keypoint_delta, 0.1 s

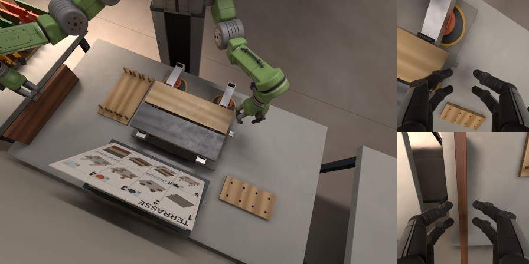R -673 744 423, 0 100 0, 92 0 -39, 37, tips 18 -26 147, 18 27 147, -18 26 146, -18 -26 146. L 250 718 322, 0 100 0, 100 0 5, 37, tips 18 26 147, 18 -27 147, -18 -26 146, -18 26 146. Base. Camera 1691, 5 94 33, 100 -6 0

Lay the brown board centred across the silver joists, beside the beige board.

R500544498497499503506499499t500500500i500500500m500500500r500500500 L500499500496499499505499499t500500500i500500500m500500500r500501500 B500500500
